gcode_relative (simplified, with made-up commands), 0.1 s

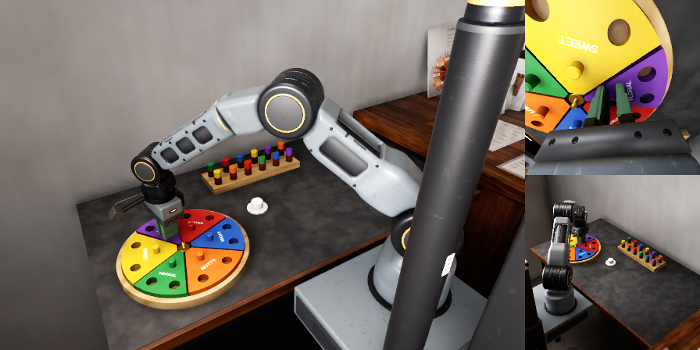R 467 365 46, 3 0 -100, 98 21 3, 15. Base. Camera -251 493 621, 74 -41 -53, -50 -87 -3

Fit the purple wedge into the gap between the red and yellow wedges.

G91 G1 X0.7 Y-0.1 Z-0.2 A0.5 B0.1 C0.0 S0.0
